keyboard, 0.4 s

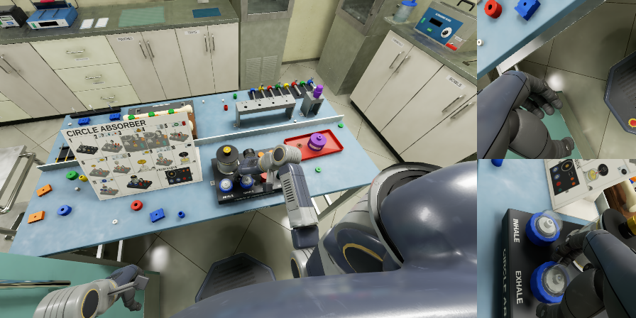R 35 667 340, 1 100 0, -94 1 34, 57, tips 15 11 124, 24 83 125, 6 83 125, -10 40 66, -21 39 59. L -279 645 -30, 15 88 -44, 28 -47 -84, 40, tips 15 -19 124, 21 -75 125, 4 -74 126, -12 -75 122, -27 -77 109. Base. Head -18 56. Camera 738, 0 83 55, 100 0 0

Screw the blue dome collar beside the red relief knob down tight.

R> a1 q42 x2 thumb 1 3 0 index 0 -2 0 middle 0 -3 0
